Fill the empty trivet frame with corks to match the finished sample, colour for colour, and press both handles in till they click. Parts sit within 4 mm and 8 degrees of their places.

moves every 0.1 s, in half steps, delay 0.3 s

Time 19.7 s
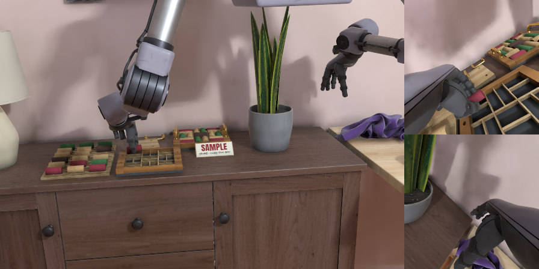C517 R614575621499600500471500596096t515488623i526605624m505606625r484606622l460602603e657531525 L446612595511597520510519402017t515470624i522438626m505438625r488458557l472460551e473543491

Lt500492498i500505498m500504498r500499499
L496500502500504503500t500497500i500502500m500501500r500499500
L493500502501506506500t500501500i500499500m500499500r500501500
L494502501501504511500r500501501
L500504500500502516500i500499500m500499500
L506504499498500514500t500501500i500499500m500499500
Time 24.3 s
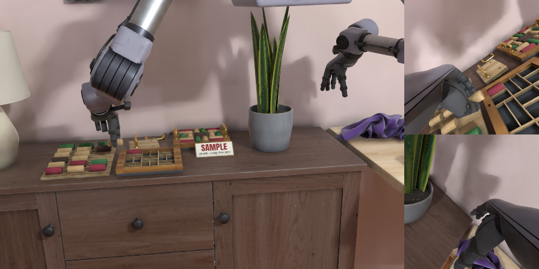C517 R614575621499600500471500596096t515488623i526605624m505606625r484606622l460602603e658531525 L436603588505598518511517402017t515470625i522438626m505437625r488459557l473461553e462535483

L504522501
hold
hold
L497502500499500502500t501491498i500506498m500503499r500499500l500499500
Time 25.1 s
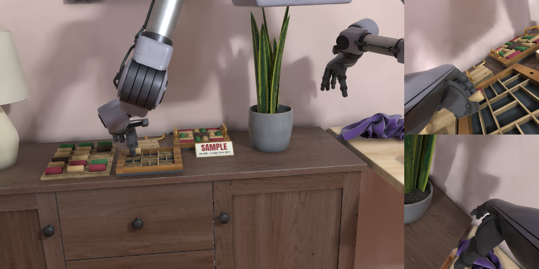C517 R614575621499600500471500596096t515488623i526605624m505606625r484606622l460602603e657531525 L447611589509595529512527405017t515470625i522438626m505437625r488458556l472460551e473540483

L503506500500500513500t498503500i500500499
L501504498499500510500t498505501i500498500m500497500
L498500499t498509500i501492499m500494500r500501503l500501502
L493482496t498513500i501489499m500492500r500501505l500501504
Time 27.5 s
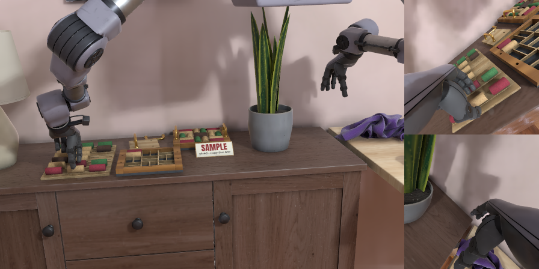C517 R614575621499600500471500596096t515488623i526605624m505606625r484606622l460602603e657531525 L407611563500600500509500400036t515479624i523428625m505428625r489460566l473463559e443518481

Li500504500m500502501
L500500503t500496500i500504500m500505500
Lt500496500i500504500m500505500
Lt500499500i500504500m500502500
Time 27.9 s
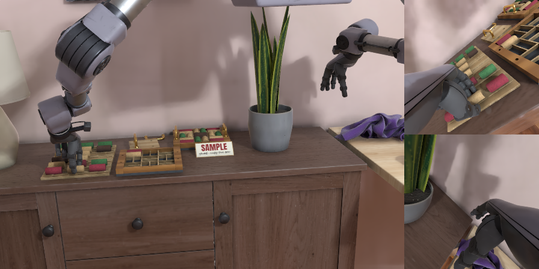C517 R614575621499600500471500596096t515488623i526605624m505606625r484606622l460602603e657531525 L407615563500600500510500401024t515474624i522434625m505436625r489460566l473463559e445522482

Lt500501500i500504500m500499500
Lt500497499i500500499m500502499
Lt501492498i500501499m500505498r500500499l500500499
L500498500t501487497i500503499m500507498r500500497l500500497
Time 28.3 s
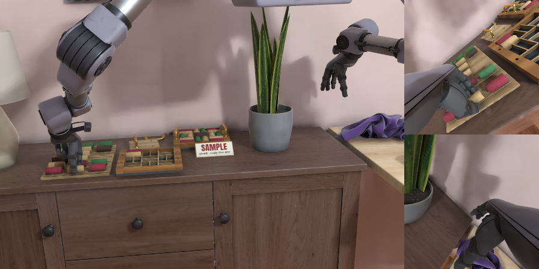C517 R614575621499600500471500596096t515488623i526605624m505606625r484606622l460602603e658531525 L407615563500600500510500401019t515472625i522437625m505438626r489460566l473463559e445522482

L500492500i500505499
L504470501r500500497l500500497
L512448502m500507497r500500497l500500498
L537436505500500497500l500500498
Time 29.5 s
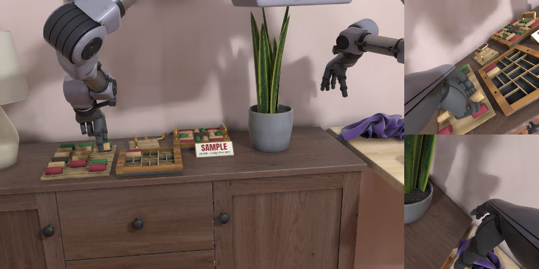C517 R614575621499600500471500596096t515488623i526605624m505606625r484606622l460602603e657531525 L430600567507600500509500400017t515471624i522438625m505439626r488459558l473462553e445514472

L530542504500500497500r500499500l500499499
L507524501
L500510500
hold
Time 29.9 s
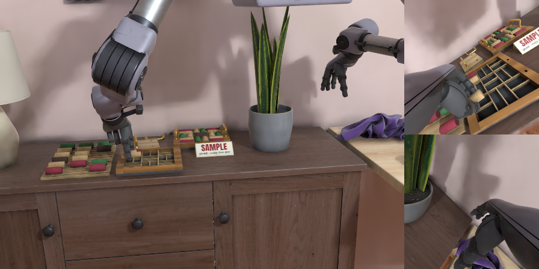C517 R614575621499600500471500596096t515488623i526605624m505606625r484606622l460602603e657531525 L448609570512599501509500400017t515471624i522438625m505439626r488458556l473461552e468532474

hold
hold
hold
L498498499
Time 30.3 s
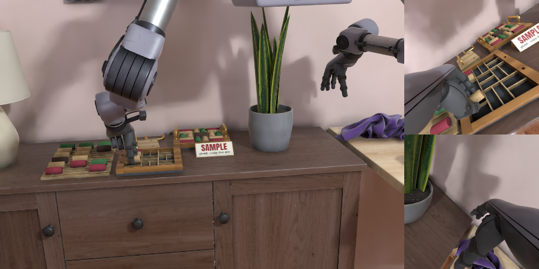C517 R614575621499600500471500596096t515488623i526605624m505606625r484606622l460602603e657531525 L449612570512599501509500400017t515471624i522438625m505439626r488457556l472460551e469533474

hold
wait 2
L497502500500502500500t500492498i500504499m500505498
L494504501500502503500t500497499i500501499m500502499
L496506502499502510500t500501500i500499500m500499500
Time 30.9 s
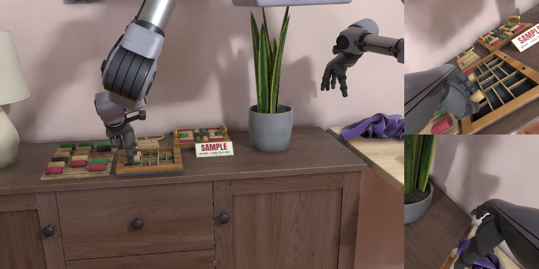C517 R614575621499600500471500596096t515488623i526605624m505606625r484606622l460602603e658531525 L448611570512599501509500400017t515471624i522438625m505439626r488457556l472460551e468533474

L500508500500502516500
L502506501500500516500i500498500m500499500
L503504500500500513500t500501500m500498500
L503502500498500509500t500503500i500497500m500496500
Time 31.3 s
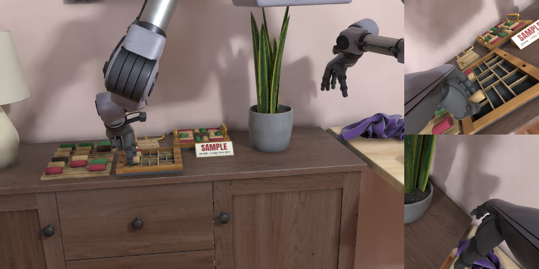C517 R614575621499600500471500596096t515488623i526605624m505606625r484606622l460602603e657531525 L448612570506600501508500400020t515473624i522437625m505438625r488457556l472460551e471534475

L500496500t500507500i501493501m500489501r500501503l500501502
L495478503t500507500i501493501m500486501r500502506l500501504
L482462506t500503500m500492500r500502506l500501504
L453462516i500498500m500499500r500501505l500501505
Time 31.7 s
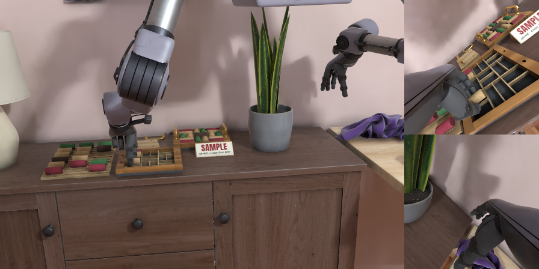C517 R614575621499600500471500596096t515488623i526605624m505606625r484606622l460602603e657531525 L448613570500600500508500400024t515475624i522435625m505436625r488457556l472460551e475536475

L424472528r500501504l500501504
L408484535m500502500r500500503l500501503
L404492537l500500502
L404502537l500500501
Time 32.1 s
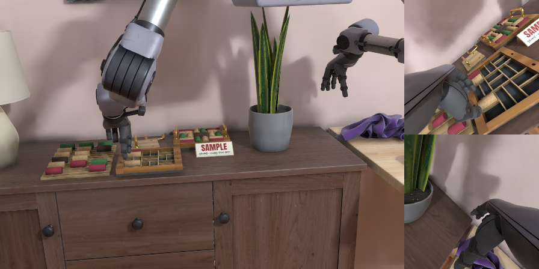C517 R614575621499600500471500596096t515488623i526605624m505606625r484606622l460602603e658531525 L442606572500600500508500400037t515479624i523428626m505426626r489460563l473462557e468532474

L407508537
L411516535500498500500
L419520531
L437520525
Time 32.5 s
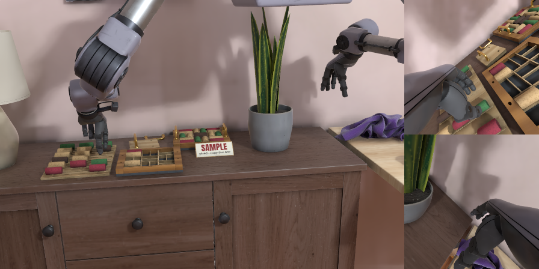C517 R614575621499600500471500596096t515488623i526605624m505606625r484606622l460602603e658531525 L419606580500600500508500400036t515479624i523428626m505428626r489460566l473462559e451529487

L459516515
L479510506
L493504502
hold
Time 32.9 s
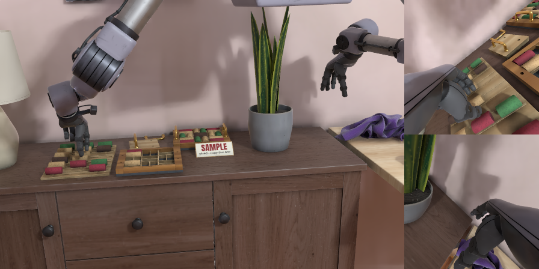C517 R614575621499600500471500596096t515488623i526605624m505606625r484606622l460602603e657531525 L406609585501600500508500400036t515479624i523428626m505428626r489460566l473462559e448531496

hold
L500516500t500498500i500503500m500503500
L501530498t500495500i499506500m500506500
L503528500
L500514500t500496500i499506500m500506500
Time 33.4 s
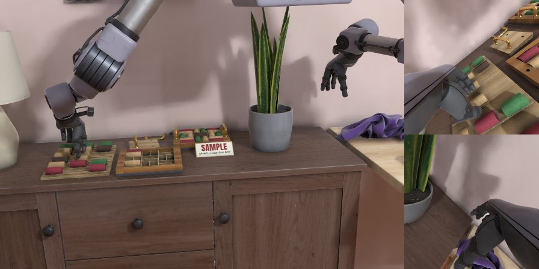C517 R614575621499600500471500596096t515488623i526605624m505606625r484606622l460602603e658531525 L405610585500600500508500400036t515479624i523428626m505428626r489460566l473462559e448532500

Lt500496500i499506500m500505500
Lt500496500i499506500m500505500
Lt500496500i499506500m500506500
Lt500499499i500502499m500501499
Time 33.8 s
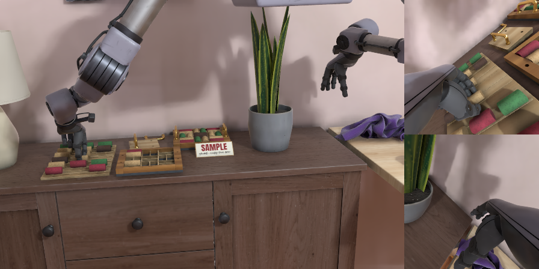C517 R614575621499600500471500596096t515488623i526605624m505606625r484606622l460602603e657531525 L405615585500600500508500400024t515474624i522434626m505435625r489460566l473462559e449534502

Lt500494498i500504498m500502498r500500499
Lt501489497i500505498m500504498r500500497l500500497
Lt501487497i500506498m500505498
Lr500500497
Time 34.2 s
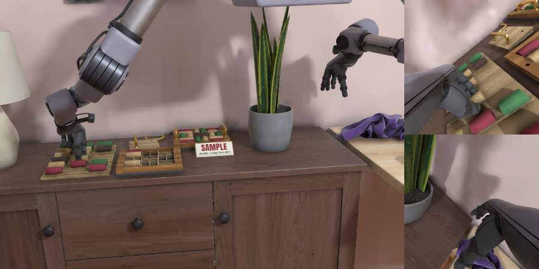C517 R614575621499600500471500596096t515488623i526605624m505606625r484606622l460602603e657531525 L405615585500600500508500400019t515473625i522439626m505439626r489460566l473462559e449534502

L500498500r500500497l500500498
L502492501502502501500l500500498
L506470499502504501500r500500497l500500498
L513450497502508501500l500499498
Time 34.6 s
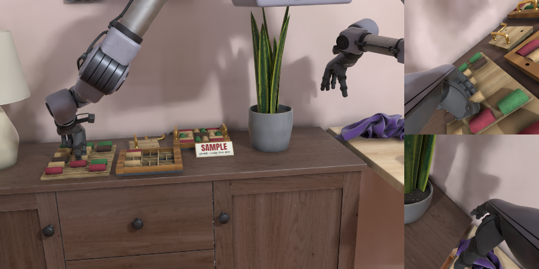C517 R614575621499600500471500596096t515488623i526605624m505606625r484606622l460602603e658531525 L405615585500600500508500400017t515471624i522439625m505439625r489460563l473462556e450534502

L519446495502520501500r500499497l500499498
L528460495502530501500
L532470496502538501500r500499498l500499498
L534478494503540503500
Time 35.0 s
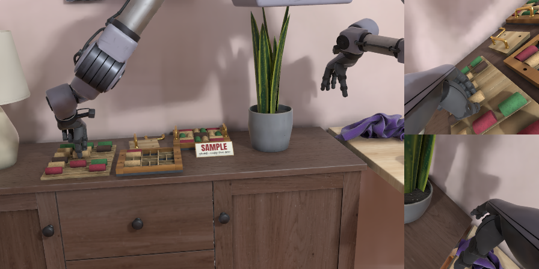C517 R614575621499600500471500596096t515488623i526605624m505606625r484606622l460602603e658531525 L406609585499600500505501400017t515471624i522439625m505439625r489460559l473462554e447531498

L532482496503538503500
L534486494503538503500r500499499l500499499
L534488494503538503500
L534490494502538501500
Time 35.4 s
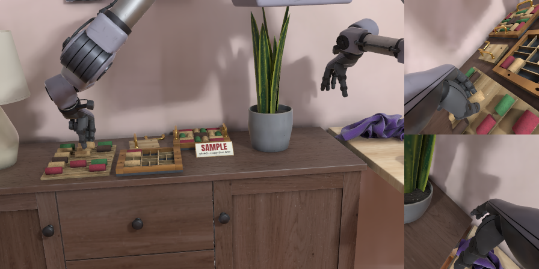C517 R614575621499600500471500596096t515488623i526605624m505606625r484606622l460602603e658531525 L412602584497600502481502402017t515471624i522439625m505439625r488458557l472461552e443525493

L536494494502538501500
L538496495503538503500
L539498494503538503500
L539500494502538501500
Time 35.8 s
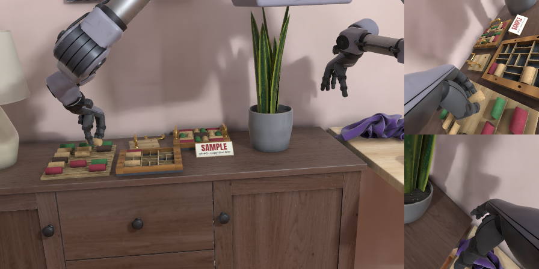C517 R614575621499600500471500596096t515488623i526605624m505606625r484606622l460602603e658531525 L419600583496600505455503411017t515471624i522439625m505439625r488457556l472460551e440522492

L541502495502538501500
L541504495503538503500
L540506492503538503500
L539508494503538503500
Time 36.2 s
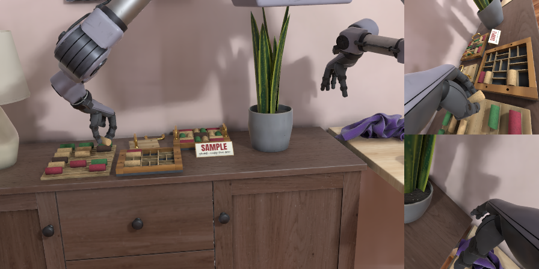C517 R614575621499600500471500596096t515488623i526605624m505606625r484606622l460602603e657531525 L428599582496600508430503429017t515471624i522439625m505439625r488457556l472460551e442524493

L539510494502538501500
L538512495500536503500
L538514492502538504500
L539518494503538503500
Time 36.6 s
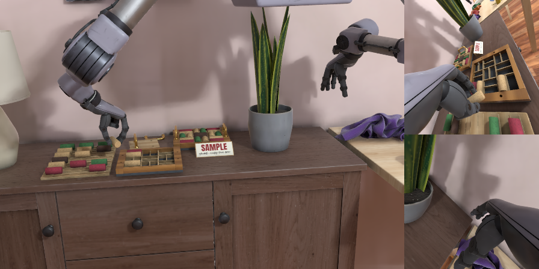C517 R614575621499600500471500596096t515488623i526605624m505606625r484606622l460602603e657531525 L436601581496599512413503450017t515471624i522439625m505439625r488457556l472460551e445529496

L543526492503538503500
L545534493500534503500
L535538495500524503500
L520534498500514500500
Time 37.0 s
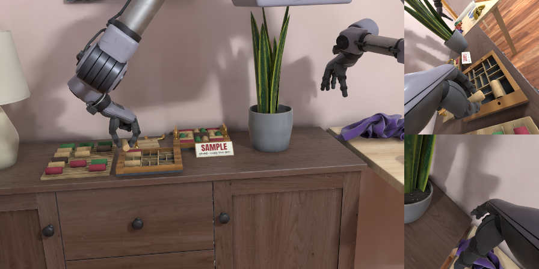C517 R614575621499600500471500596096t515488623i526605624m505606625r484606622l460602603e657531525 L444603580497599514404501472017t515471624i522439625m505439625r488457556l472460551e450533498

L507522498500506500500
hold
hold
hold
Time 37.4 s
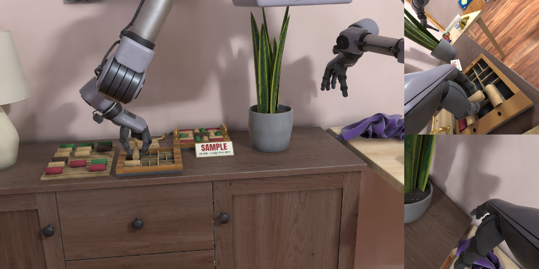C517 R614575621499600500471500596096t515488623i526605624m505606625r484606622l460602603e657531525 L451611579499599516400500490017t515471624i522439625m505439625r488457556l472460551e459540503

L500500497499500502500t501491498i500505499m500504499
L501502496494502501500t500497500i500502500m500501500
L503504497487502500500t500501500i500499500m500499500
L500506503480500499500
L501506506480500499500t501500500i500499500m500499500
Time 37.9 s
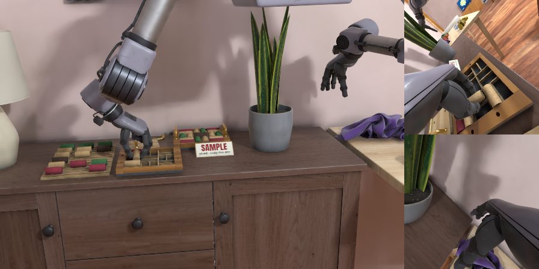C517 R614575621499600500471500596096t515488623i526605624m505606625r484606622l460602603e657531525 L451612579498599515400500491018t515471624i522439625m505439625r488457556l472460551e460541503

L501504506483500499500t501501500i500499500m500499500
Lt500503500i500497500m500496500
L500494500t500506500i501492500m500490500r500501503l500501502
L494474498500496500500t500506500i501491500m500489500r500502506l500501504
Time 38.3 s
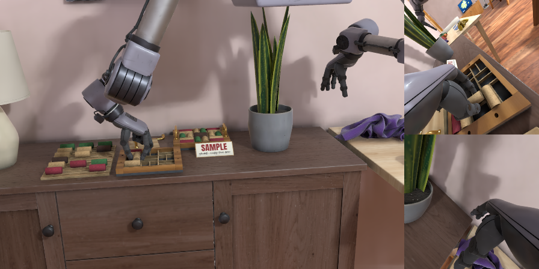C517 R614575621499600500471500596096t515488623i526605624m505606625r484606622l460602603e657531525 L451613579500600504400500492021t515473624i522438626m505438625r488457556l472460551e462543510

L488454498500488500500t500503500m500494500r500502508l500501505
L477454499500466500500l500501505
L470464498500444500500t500499500r500500504l500501504
L465478495500432500500l500501503
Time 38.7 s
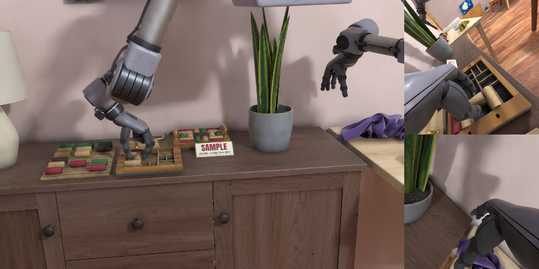C517 R614575621499600500471500596096t515488623i526605624m505606625r484606622l460602603e658531525 L451611579500600500400500491034t515478624i522431626m505429625r488459559l472461553e461543511

L463484495501430498500l500501502
L461492496501430498500r500500501
L457496498501432498500
L457502498503432500500
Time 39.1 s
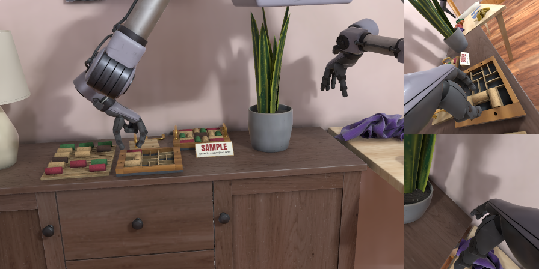C517 R614575621498600500471500596096t515488623i526605624m505606625r484606622l460602603e658531525 L445603578499600499409499459036t515479624i523428626m505428625r489460565l473462558e452535499

L456506497502432501500
L455510494502430501500
L454516496502430501500
L454524496502432501500
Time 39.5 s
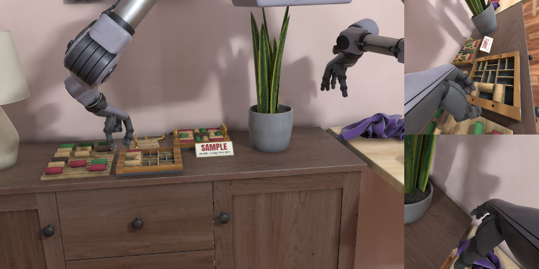C517 R614575621498600500471500596096t515488623i526605624m505606625r484606622l460602603e658531525 L437602578500600499438500421036t515478624i523428626m505428625r489460566l473463559e446526489

L456530497502436501500
L463530498502450501500
L470526498502464501500
L483516499500482503500
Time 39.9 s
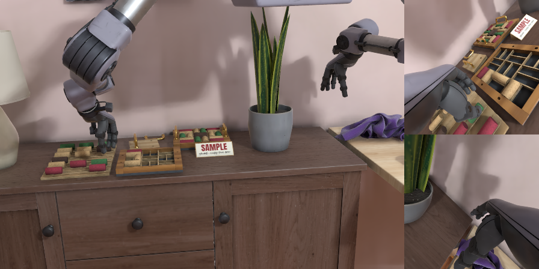C517 R614575621499600500471500596096t515488623i526605624m505606625r484606622l460602603e658531525 L427606576501600500488500401036t515478624i523428626m505428625r489460566l473463559e450527483

hold
hold
L500500500500500500500
hold
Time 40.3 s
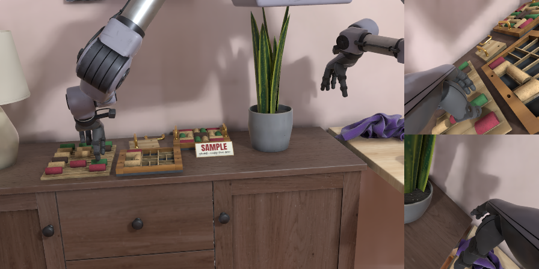C517 R614575621499600500471500596096t515488623i526605624m505606625r484606622l460602603e657531525 L422610576500600500509500400036t515478624i523428626m505428625r489460566l473463559e454530484

hold
L498518499500498500500t500498500i500503500m500501500
L498532499t500495500i499506500m500505500
L500528500500498500500t500495500
L499514502t500495500i499506500m500505500
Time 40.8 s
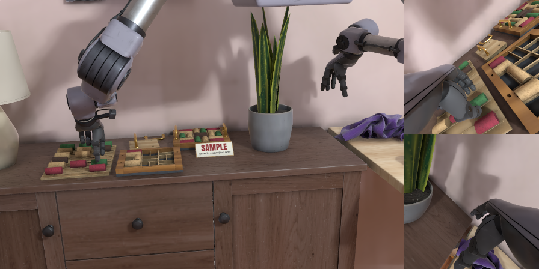C517 R614575621499600500471500596096t515488623i526605624m505606625r484606622l460602603e657531525 L422611576500600500510500401035t515478624i523428626m505428625r489460566l473463559e455531484

Lt500496500i499506500m500505500
Lt500496500i499506500m500505500
Lt500496500i499507499m500505500
Lt500501500i500501499m500505500
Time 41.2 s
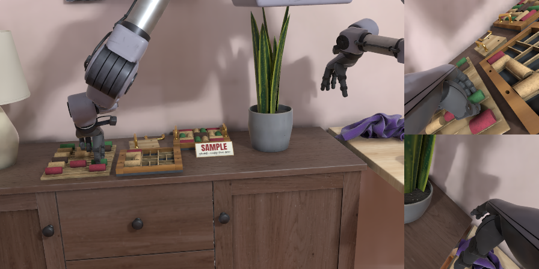C517 R614575621499600500471500596096t515488623i526605624m505606625r484606622l460602603e657531525 L421615576500600500511500401022t515472624i522436626m505434625r489460566l473463559e457533486

Lt500497499i500503499m500501500
Lt501492498i500505499m500501499r500500499l500500499
Lt501487496i499507498m500502498r500500497l500500497
Lt501486497m500504498
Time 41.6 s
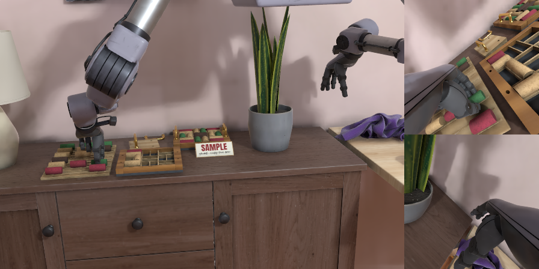C517 R614575621499600500471500596096t515488623i526605624m505606625r484606622l460602603e657531525 L421615576500600500511500401020t515473625i522438626m505438626r489460566l473463559e457533486

L500498500i499508498m500505498r500500497l500500497
L500492500t502488497r500500497l500500498
L503474500502504501500l500500498
L508458499502510501500r500500497l500499498
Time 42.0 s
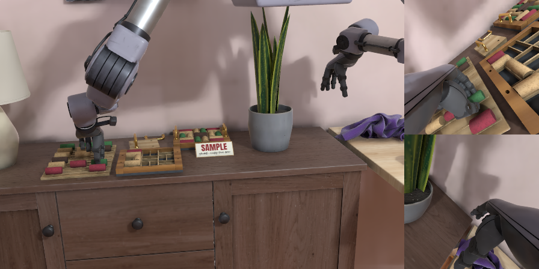C517 R614575621499600500471500596096t515488623i526605624m505606625r484606622l460602603e658531525 L422615576500600500511500401017t515470624i522439626m505438625r489460563l473463556e457533486

L511462499504522501500
L513478500507532501500t501488497r500499497l500499498
L514486502510538503500
L516490500510540503500
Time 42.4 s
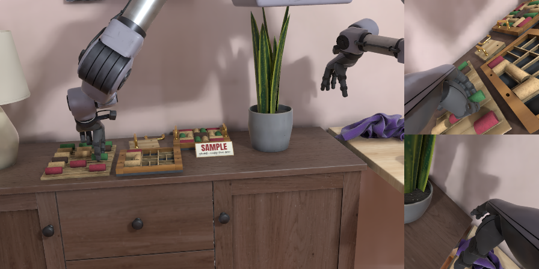C517 R614575621499600500471500596096t515488623i526605624m505606625r484606622l460602603e658531525 L423609576499600501506501400017t515470624i522439626m505438625r489460560l473462554e454530483

L515492497509540502500r500499498l500499499
L514494499509540502500
L516494500509538502500
L517496501507538501500
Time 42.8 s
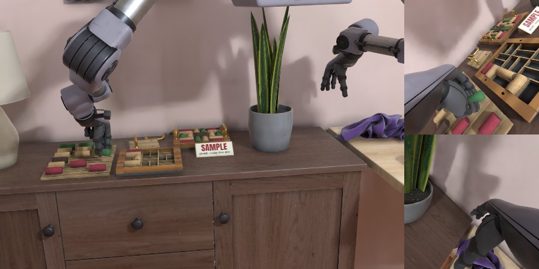C517 R614575621499600500471500596096t515488623i526605624m505606625r484606622l460602603e658531525 L426606576498600508479507403017t515470624i522439626m505438625r488459557l473461552e448524482

L516496500507538501500
L517496501510538501500
L516498500509538502500
L518500500509540502500
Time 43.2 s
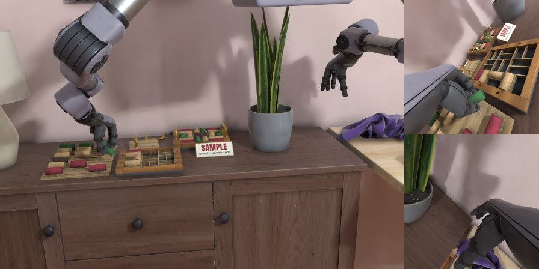C517 R614575621499600500471500596096t515488623i526605624m505606625r484606622l460602603e658531525 L429605576499599514453512413017t515470624i522439626m505438625r488458556l472460552e443521484

L517500501509540502500
L518502500509540502500
L518502500509538502500
L519502503509538502500
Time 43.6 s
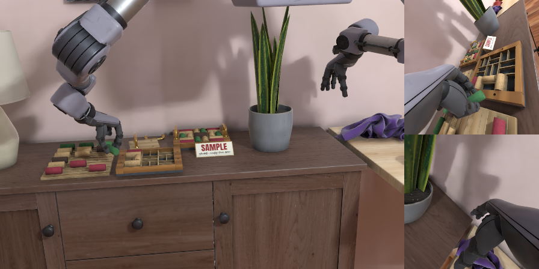C517 R614575621499600500471500596096t515488623i526605624m505606625r484606622l460602603e657531525 L433605577502598521431516430017t515470624i522439626m505438625r488458556l472460552e442521487

L517504501507538504500
L517506501507538504500
L518506500509540502500
L517506501509538502500
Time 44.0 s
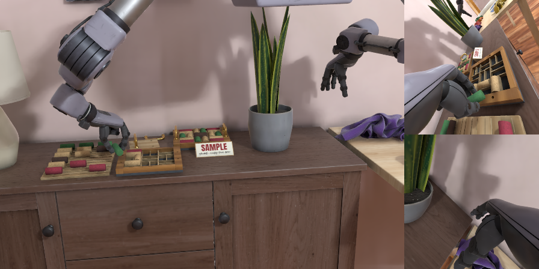C517 R614575621499600500471500596096t515488623i526605624m505606625r484606622l460602603e657531525 L437605577507596527412519456017t515470624i522439626m505438625r488458556l472460552e443525493

L520508501507538504500
L523514501506536502500
L517522501504526501500
L509526502503514500500
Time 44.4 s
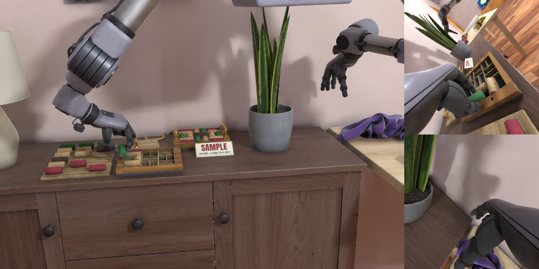C517 R614575621499600500471500596096t515488623i526605624m505606625r484606622l460602603e657531525 L441606577512595530404519479017t515470624i522439626m505438625r488458556l472460552e445529497

L504518501502506501500
hold
Lt503489497i499509497r500499500l500499499
hold
